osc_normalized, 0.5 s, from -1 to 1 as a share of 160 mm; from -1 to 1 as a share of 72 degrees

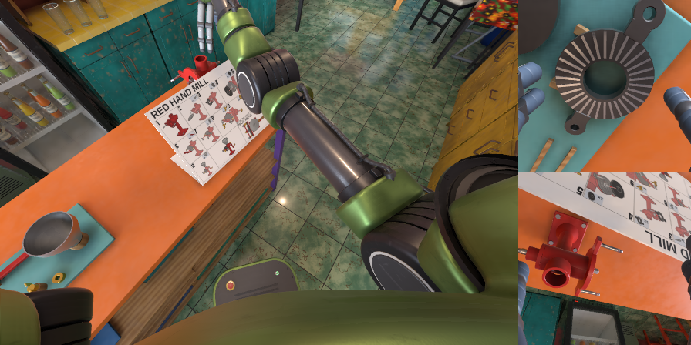R 779 -29 351, -9 9 -99, -93 35 11, 126, tips 0 -75 146, 12 74 147, -12 74 147. L 48 970 55, 0 0 -100, 40 92 0, 102, tips 0 60 145, 12 -59 146, -12 -59 146. Base. Camera 99 -11 673, 49 -12 -86, -23 -97 0

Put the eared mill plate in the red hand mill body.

[0.000, 0.000, 0.000, 0.000, 0.000, 0.000, -1.00, 0.000, 0.000, 0.000, 0.000, 0.000, 0.000, 0.000, 0.000, 0.000, 0.003, 0.001, -0.071, 0.000, 0.000, 0.000, -0.62, 0.000, 0.000, 0.000, 0.000, 0.000, 0.000, 0.000, 0.000, 0.000, 0.000, 0.000, 0.000]
